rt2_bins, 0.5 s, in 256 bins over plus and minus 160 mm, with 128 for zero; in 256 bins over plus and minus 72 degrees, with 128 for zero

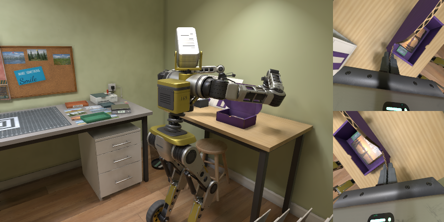R 565 -189 179, 15 33 -93, 91 -41 0, 2. L 572 86 179, 14 -33 -93, -93 -37 0, 2. Base. Camera -828 -871 531, 61 74 -29, 78 -63 1

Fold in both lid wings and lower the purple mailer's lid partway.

0 120 133 128 128 128 94 254 120 123 128 128 128 162 254 128 128 128
